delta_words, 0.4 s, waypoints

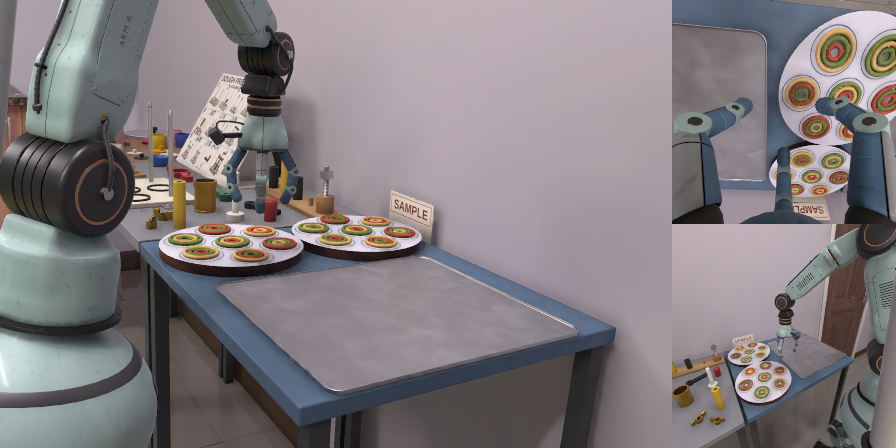R -119 277 1165, -1 100 0, -9 0 100, 80, tips 0 -48 147, 42 24 147, -42 24 146. Base. Camera 419, 1 26 96, 100 -5 0

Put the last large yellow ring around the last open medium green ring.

R right 79 near 21 tipaway 0 open 1t500500500i500500500m500500500
